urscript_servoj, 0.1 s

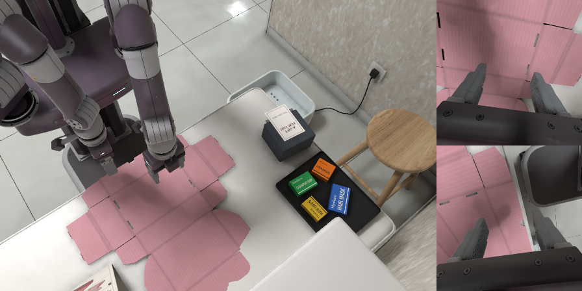R joints -30 11 22 131 -8 14 -46, 292 -64 806, 5 -1 -100, -99 10 -5, 70. L joints -20 25 20 100 0 35 20, 422 55 815, -1 0 -100, -1 100 0, 70. Torso joints 586. Base. Camera 843 -113 1754, -37 30 -88, 60 80 2
servoj([-0.5248, 0.1898, 0.3849, 2.2852, -0.1440, 0.2451, -0.8051]) # right
rq_move(65) # right
servoj([-0.3520, 0.4295, 0.3568, 1.7463, 0.0056, 0.6145, 0.3576]) # left
rq_move(65) # left
set_torso([0.586])
set_base([0.000, 0.000, 0.0000])

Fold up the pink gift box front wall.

servoj([-0.5250, 0.1762, 0.3776, 2.2882, -0.1346, 0.2631, -0.8148]) # right
servoj([-0.3520, 0.4242, 0.3498, 1.7497, 0.0058, 0.6236, 0.3573]) # left
set_torso([0.560])
